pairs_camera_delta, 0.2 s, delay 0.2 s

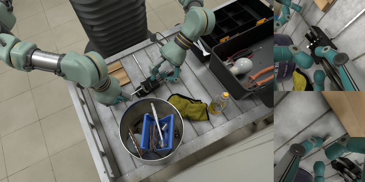R -75 35 693, 19 38 90, 65 -74 17, 10, tips 0 -1 147, 16 9 108, -16 9 108. L 62 -50 693, -55 69 46, -22 -66 72, 10, tips 0 -1 146, 16 -10 108, -16 -10 109. Base. Camera 643, -12 -43 -90

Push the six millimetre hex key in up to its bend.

R: position x=+4 y=-1 z=+2 rotation rx=+0.1 ry=+0.7 rz=+0.4 thumb thumb_x=+0 thumb_y=+2 thumb_z=-1 index index_x=+0 index_y=+0 index_z=+0 middle middle_x=+0 middle_y=+0 middle_z=+1 | L: position x=+0 y=+2 z=+12 rotation rx=+1.3 ry=+0.1 rz=-0.1 grip=+16 thumb thumb_x=+0 thumb_y=+25 thumb_z=+9 index index_x=+0 index_y=-1 index_z=+0 middle middle_x=+0 middle_y=+0 middle_z=+0 | base forward=+0 left=+0 turn_left=+0.0
